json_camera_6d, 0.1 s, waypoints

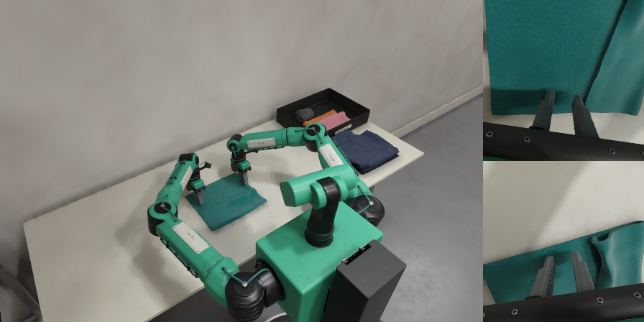R 13 101 1660, 19 88 44, 53 29 -80, 25. L -193 183 1571, 18 87 45, 54 30 -79, 26. Base. Camera 2039, -3 -76 -65
{"right": {"position": [0.013, 0.101, 1.660], "rotation": [0.827, -0.382, 0.412, 0.530, 0.287, -0.798], "gripper": 0.025}, "left": {"position": [-0.193, 0.183, 1.571], "rotation": [0.824, -0.387, 0.415, 0.537, 0.296, -0.790], "gripper": 0.026}, "base": [0.000, 0.000, 0.000]}

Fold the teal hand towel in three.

{"right": {"position": [0.013, 0.101, 1.660], "rotation": [0.826, -0.388, 0.408, 0.528, 0.284, -0.800], "gripper": 0.025}, "left": {"position": [-0.193, 0.183, 1.571], "rotation": [0.823, -0.390, 0.412, 0.536, 0.292, -0.792], "gripper": 0.026}, "base": [0.000, 0.000, -0.001]}
